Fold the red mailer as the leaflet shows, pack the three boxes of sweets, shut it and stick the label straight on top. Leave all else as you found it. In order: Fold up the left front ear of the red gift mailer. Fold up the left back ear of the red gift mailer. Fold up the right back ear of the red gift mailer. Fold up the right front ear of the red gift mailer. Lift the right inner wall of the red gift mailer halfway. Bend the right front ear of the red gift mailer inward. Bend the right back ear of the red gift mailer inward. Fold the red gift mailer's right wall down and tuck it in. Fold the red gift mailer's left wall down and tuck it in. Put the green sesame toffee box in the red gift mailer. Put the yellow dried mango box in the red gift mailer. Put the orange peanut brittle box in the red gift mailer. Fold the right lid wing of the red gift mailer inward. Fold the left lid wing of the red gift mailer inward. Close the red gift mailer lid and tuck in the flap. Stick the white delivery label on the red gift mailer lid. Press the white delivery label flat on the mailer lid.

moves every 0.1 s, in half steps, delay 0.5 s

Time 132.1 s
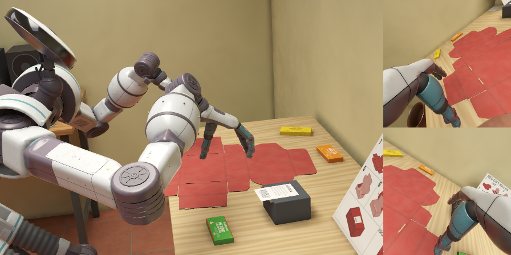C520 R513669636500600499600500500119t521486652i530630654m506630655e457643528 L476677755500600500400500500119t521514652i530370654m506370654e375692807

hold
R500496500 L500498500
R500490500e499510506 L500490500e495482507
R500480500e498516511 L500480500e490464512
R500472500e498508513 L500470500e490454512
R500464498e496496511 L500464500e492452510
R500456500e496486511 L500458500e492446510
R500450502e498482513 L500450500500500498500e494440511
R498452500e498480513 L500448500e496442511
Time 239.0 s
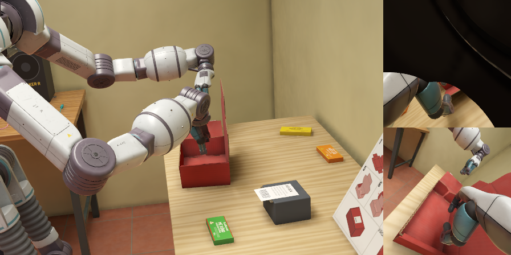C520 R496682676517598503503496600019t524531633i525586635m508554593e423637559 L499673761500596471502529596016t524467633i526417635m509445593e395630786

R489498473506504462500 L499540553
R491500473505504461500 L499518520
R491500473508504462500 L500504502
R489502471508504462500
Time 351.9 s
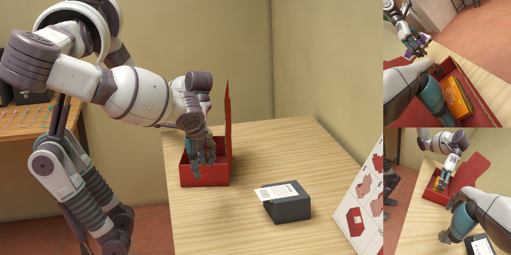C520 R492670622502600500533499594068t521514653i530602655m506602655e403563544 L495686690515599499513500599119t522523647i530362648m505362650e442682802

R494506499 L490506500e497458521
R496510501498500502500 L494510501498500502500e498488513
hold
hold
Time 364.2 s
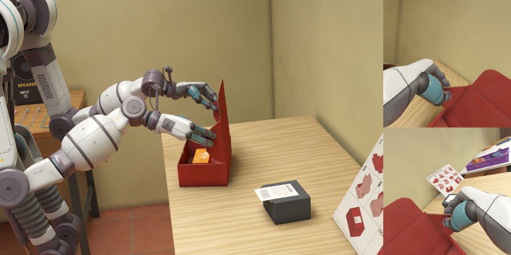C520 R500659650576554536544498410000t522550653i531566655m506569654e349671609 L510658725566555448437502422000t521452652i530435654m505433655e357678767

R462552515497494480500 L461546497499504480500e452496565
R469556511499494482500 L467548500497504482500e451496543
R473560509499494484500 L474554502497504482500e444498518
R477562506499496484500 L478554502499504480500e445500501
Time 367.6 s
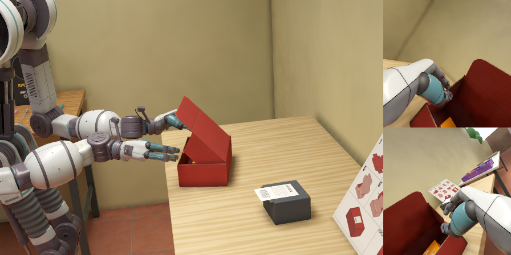C520 R468673663592530525533476409024t521536653i530580654m506580654e310673621 L493675720586525455451517415000t523453653i529433654m506437654e335677778

R495458539467488508500
R499458543467490508500
R504462548469490507500
R507462552469488507500e556510507 Lt496477491
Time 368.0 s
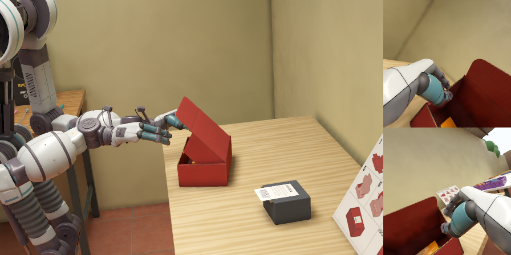C520 R462662668588543522541457420024t521536653i530580654m506580654e310671615 L493675720586525455451517415000t523453653i529433654m506437654e335677778

R509462553469488507500e563510510
R511464553469490507500e564510517
R513466553467490510500e569510523
R517470554467488510500e571508526
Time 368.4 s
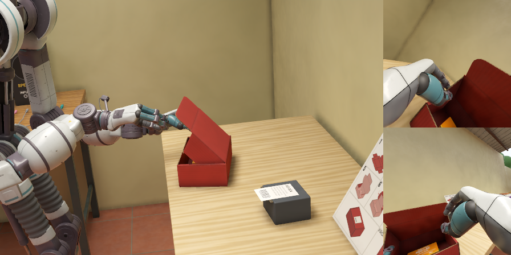C520 R460653676583553517550442436024t521536653i530580654m506580654e316672613 L493675720586525455451517415000t523453653i529433654m506437654e335677778

R522476555469488507500e574506530
R526478554469490507500e576504531
R530480554469490509500
R532482553469490509500
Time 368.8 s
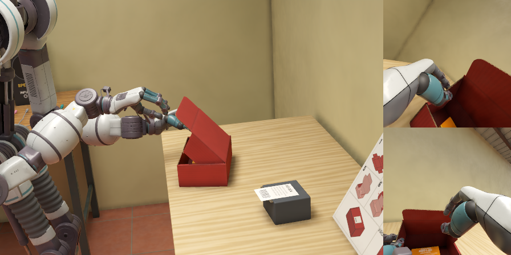C520 R462645687579561509558432455024t521536653i530580654m506580654e329674616 L493675720586525455451517415000t523453653i529433654m506437654e335677778

R521490537479492506500
hold
R500500500
hold
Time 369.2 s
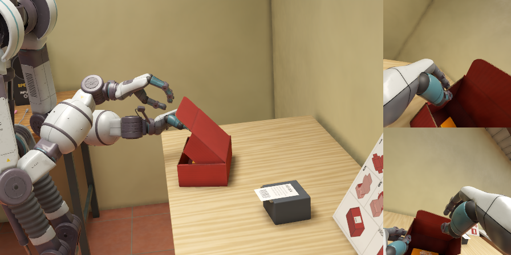C520 R466640698574567499565427477024t521536653i530580654m506580654e345676623 L493675720586525455451517415000t523453653i529433654m506437654e335677778

hold
hold
hold
R523514502500502502500t500501500
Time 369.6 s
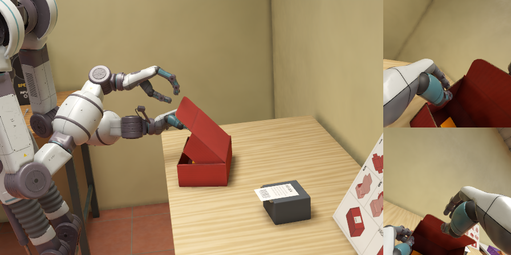C520 R470637706572569491569428492024t521536653i530580654m506580654e356675629 L493675720586525455450516415000t523453653i529433654m506437654e335677778

R546530506501504504500t500502500e525498516 Lt496476490i500517493m500503499
R554540505t500506499i499497499m500499500e524496508
R544542498t500501500i499500500m500501500e513496496
R524528496500500500500t500499500i500499500m500499500e505498493
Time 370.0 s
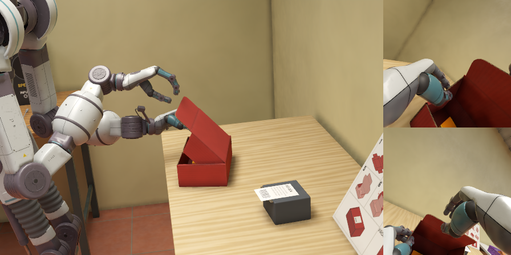C520 R470637706572569492569428492024t521536653i530580654m506580654e356675629 L493675720586525455450517415000t523453653i529433654m506437654e335677778

R508510497
hold
Rt500501500
Rt500504500i500497500m500496500
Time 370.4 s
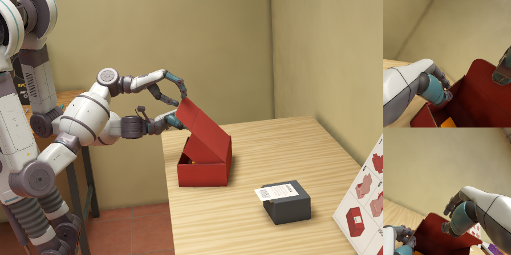C520 R478643707570571491570429490022t522538653i530580654m506580654e360675630 L493675720586525455451516415000t523453653i531433654m506437654e335677778

hold
Rt500504500i500496500m499496500
Rt500504500i500496500m499496500
Ri500496500m500496500
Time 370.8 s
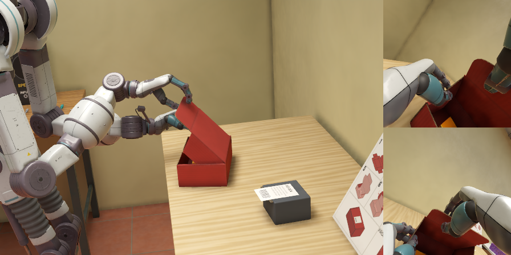C520 R481646706570571491570429490021t521537653i530579654m506579654e360675629 L493675720586525455451516415000t523453653i531433654m506437654e335677778

Rt500504500i500496500m500496500
Rt500504500i500496500m500496500
Rt500504500i500496500m500496500
Rt500504500i500496500m500501500
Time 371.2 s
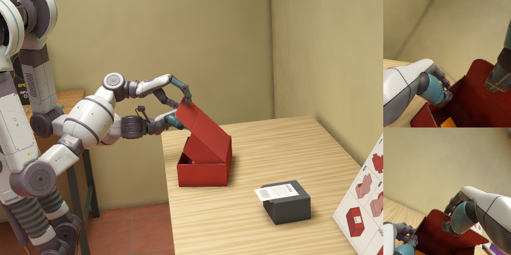C520 R481646706570571491570429490013t522542653i530575654m506575654e360675629 L493675720586525455451516415000t523453653i531433654m506437654e335677778

Rt500504500i500501500
Rt499500500i500499500m500499500
Rt500508497i499494498m500496499
Rt502516493i499487495m501493497 Lt495475489i498516493m500502499
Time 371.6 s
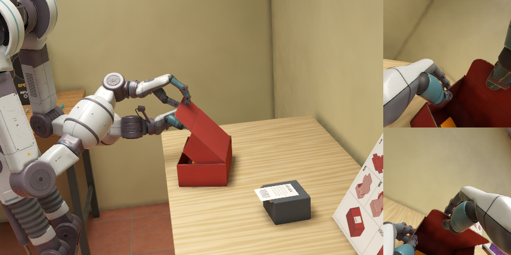C520 R481646706570571491570429490004t522546653i530571654m506570654e360675629 L493675720586525455451516415000t523453653i531433654m506437654e335677778

Rt503522490i499483493m501492496 Lt496481493i499512495
Rt503521491 Lt498494498i500504499m500501500
Ri500485494 Lt500501500i501500500m501500500
Lm500499500
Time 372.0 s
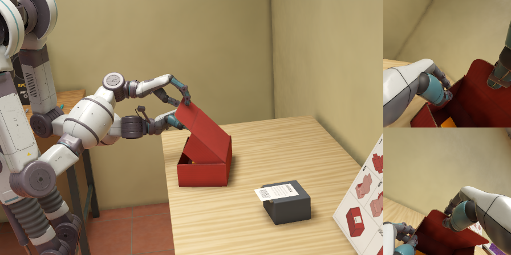C520 R481646706570571491570429490001t522549653i530570655m506571654e360675629 L493675720586525455451516415000t523453653i531433654m506437654e335677778

Lt500501500i500499500
Lm500498500
L502504498500502500500t499502500i500497500m500496500
Lt499507500i500493500m500490500
Lt498507500i499491499m500489500
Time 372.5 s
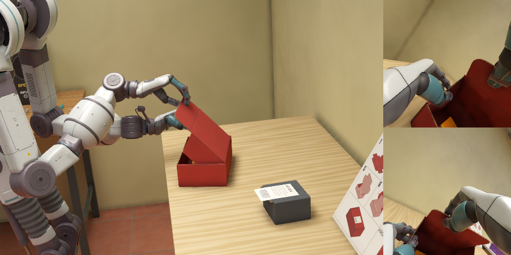C520 R481646706570571491570429490000t522550652i530568654m506569653e360675629 L493676720585526455450516415001t524455653i531431655m507436654e335677779

Lt498504500
Li499498500
Li500501501
hold
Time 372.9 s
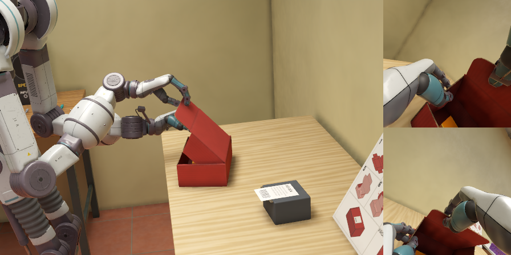C520 R481646706570571491570429490000t522550652i530568654m506569653e360675629 L493676720585526454449516415005t523456653i531429655m506433654e335677779

Le491502481
Le482504465
Le478504457
L498502502m499499501e476504455
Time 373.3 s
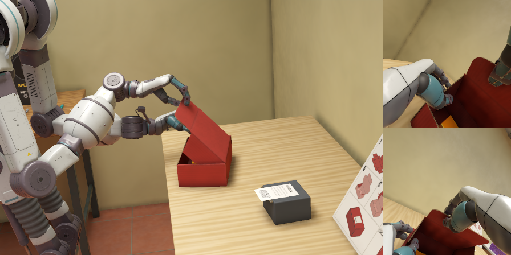C520 R481646706570571491570429490000t522550652i530568654m506569653e360675629 L493676719585526454449516415019t522462653i530421654m506423654e335677779

L487502504500508498500t500504500i500496500m499496501e466500479
L473502507501518494500t500507500i500493500m500492500e461494523
L465500510502524489500t500510500i500490500m500490500e465488555
L465500510502526489500t500511500i500489500m500489500e470484564
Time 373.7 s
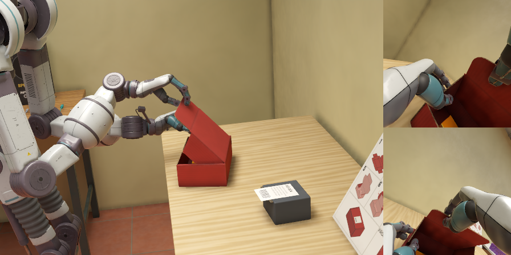C520 R481646706570571491570429490000t522550652i530568654m506569653e360675629 L493676719585526454449516415019t521462653i530423655m506423654e333678776

L465500510500526490500t500512500i500489500m500489500e469484556
L467500510501526492500t500512500i500489500m500489500e465488532
L480498516500524500500t500512500i500489500m500489500
L500490526497518509500t500511500i500489500m500489500
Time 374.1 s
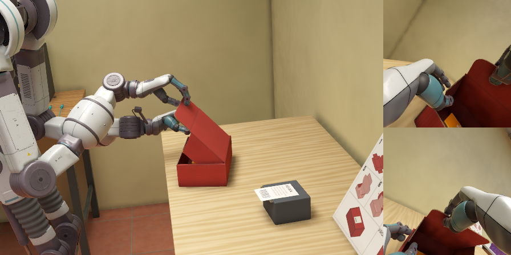C520 R481646706570571491570429490000t522550652i530568654m506569653e360675629 L489676720581524447443518420028t521466653i530418655m506417655e326678773

L514488536497516517500t500511500i499489500m500489500e561456644
L517492540496516521500t500509500i499491500m500491500
L517488542496518523500e581424654
L518488544498520525500e589408653
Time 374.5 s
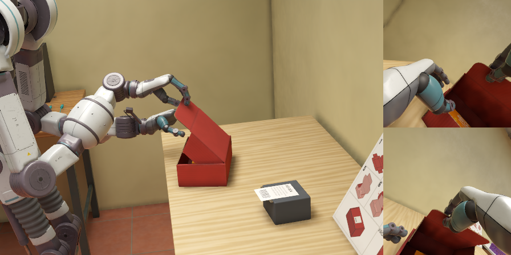C520 R481646706570571491570429490000t522550652i530568654m506569653e360675629 L481677722571520433430523433057t521480654i530404655m506403655e320674784

L522488545499522527500e594394644
L527490538497524529500e604384630
L532490531497524529500e613376612
L534494522497522529500e608382587
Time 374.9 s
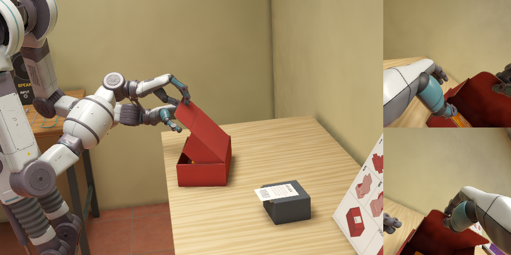C520 R481646706570570491570429490000t522550652i530568654m506569653e360675629 L483674729560526424420512441082t521493654i529391655m506391655e331666811

L535498514498520525500e597400556
L531500505499518520500e588414538
L530500499499516518500e584422526
L530502497499512518500e578432515
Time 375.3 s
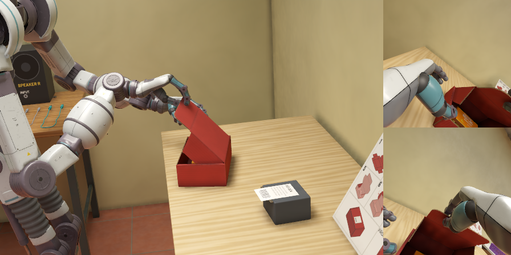C520 R480646706570570490570429490000t522550652i530568654m506569653e360675629 L487673737541534415411493455085t521495654i529390655m506389655e350645840

R502502500 L529502493499512516500e574438507
L529504491498512514500e574440504
L527504491500512514500e571440500
L525504490500512512500
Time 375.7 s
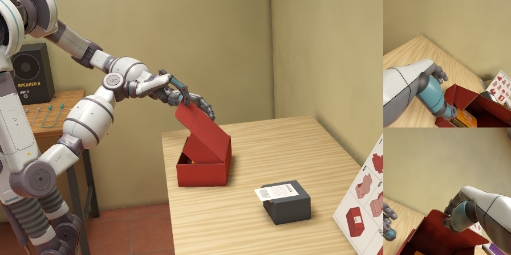C520 R481646706570570490570429490000t522550652i530568654m506569653e360675629 L493673740523538410408477467085t521495654i529390655m506389655e371625853

L523500492500510510500
L521504492500508512500e557448490
L521504492500508512500e555452487
L523504494500508512500e554456483
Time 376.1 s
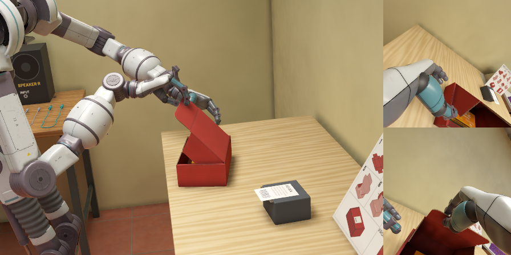C520 R480646706570570490570429490000t522550652i530568654m506569653e360675629 L499674738511538408409466475085t521495654i529390655m506389655e386612855

L532504497500510512500e543476478
L533504492498512514500e532506474
L531504489497512517500e524528474
L537508490497514519500
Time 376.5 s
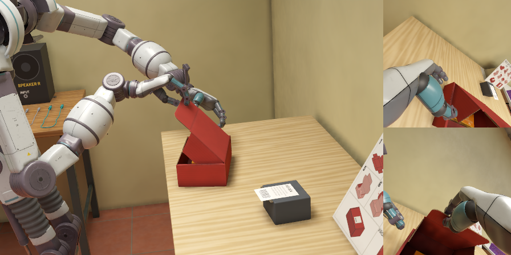C520 R481646706570570490570429490000t522550652i530568654m506569653e360675630 L503674737501538407411458481085t521495654i529390655m506389655e400600853

L548508486498518523500
L555506480497522527500
L550510475497522529500
L541510465496518525500
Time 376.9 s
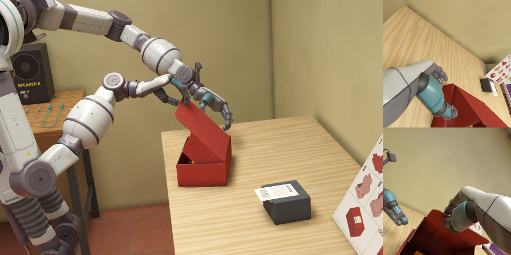C520 R481646706570570491570429490000t522550652i530568654m506569653e360674629 L509675735491536407415449489085t521495654i529390655m506389655e409596849

Rt503520492i499484493 L534504448497514519500
L518502426500510512500e550504435
L500498409501504506500e537496453
L487498415503500508500
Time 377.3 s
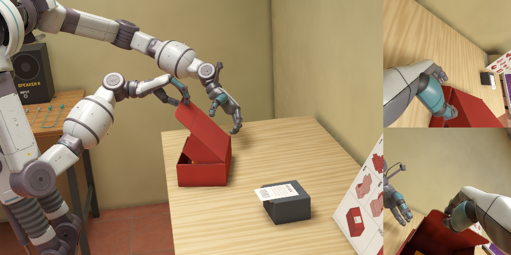C520 R481646706570570490570429490000t522550652i530568654m506568653e360675629 L519676732471530409425434502085t521495654i529390655m506389655e418604838

L484496442503498518500
R502504500499500494500 L489496469503498518500
R500506500497500480500 L494500491
R498508500495500470500 L498500498
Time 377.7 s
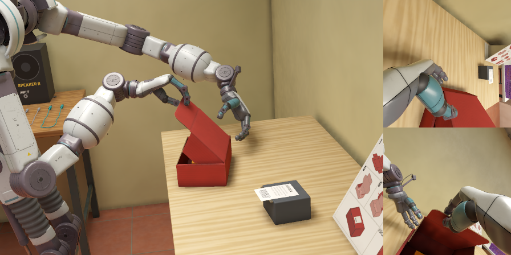C520 R481646706570571490570429490000t522550652i531568654m506568653e360675630 L523677719459524412435425510085t521495654i529390655m506389655e430607821

R498510500496500466500e479498475 L498500500
R502508500496500466500e487496474
R502508500496500466500e492494477 L500502500
R502510500494500466500e498494478
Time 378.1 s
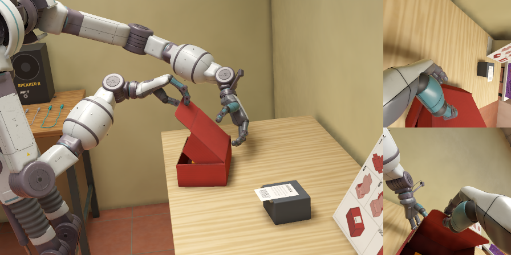C520 R481646706573568490567426490000t522550652i531568654m506568653e360675629 L520676708457522412443419508085t521495654i529390655m506389655e435606815

R502510500494500466500 L498502500500500498500
R502510500496500464500 L500500500500500500500
R502512500496500462500 L502498500501500504500
R502514502496500462500 L504500499
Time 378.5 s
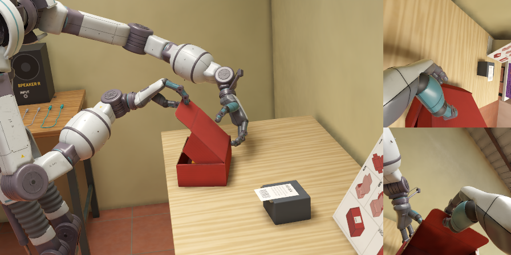C520 R481646706587548488547412493000t522551652i531568654m506569654e355675624 L520676708457522412442419508085t521495654i529390655m506389655e435606816

R502514500496500462500t503518493 L504502499501500506500
R504514499494500465500
R510514498494500466500
R512516500496500474500
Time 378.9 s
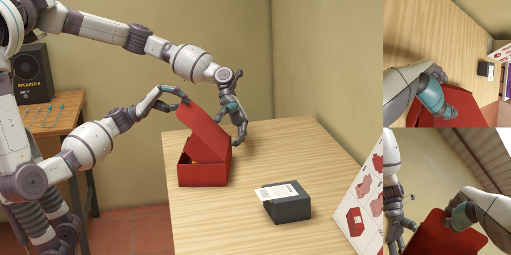C520 R481647706596524486524403496000t522551652i531569654m506570654e356673620 L520676708457522412442419508085t521495654i529390655m506389655e434606816

R514518500 Lm500501500
R512522500500500500500 Lm500502500
R510526498502500510500
R506530499503500520500 Lm499504500
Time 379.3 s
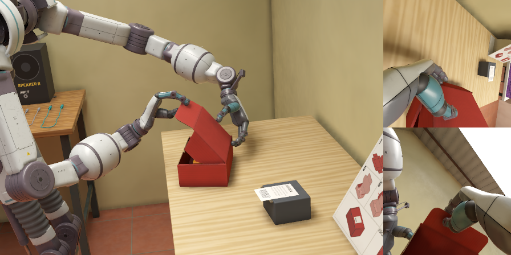C520 R481648706599498486498400500000t522551652i531570655m506570654e362672618 L520676708457521412445417507085t521495654i529390655m506389655e435605814

R504532499502500526500 Lm498504499
R502528500502498522500 Lm498504499
Lm498504499
R504506499501500504500
